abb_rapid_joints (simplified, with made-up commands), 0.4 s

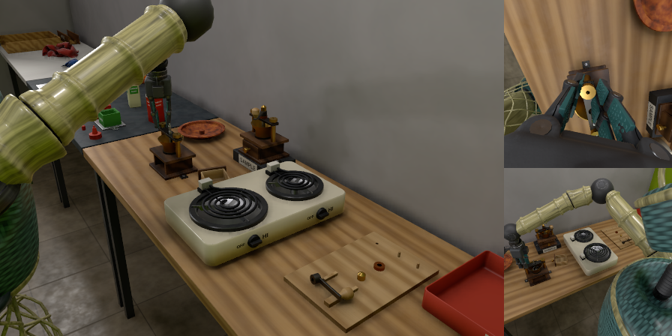R joints 116 -3 64 85 120 68 19, 689 268 158, 1 1 -100, 84 -54 0, 24. Torso joints 630. Base. Camera 22 -1004 667, 57 69 -44, 77 -64 -1
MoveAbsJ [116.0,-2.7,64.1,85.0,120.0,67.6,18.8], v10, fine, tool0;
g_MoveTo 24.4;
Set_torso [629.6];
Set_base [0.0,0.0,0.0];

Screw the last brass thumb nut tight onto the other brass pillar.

MoveAbsJ [121.5,-5.9,57.2,85.0,128.7,62.2,64.9], v80, fine, tool0;
g_MoveTo 21.1;
Set_torso [630.6];
Set_base [0.1,0.0,0.0];
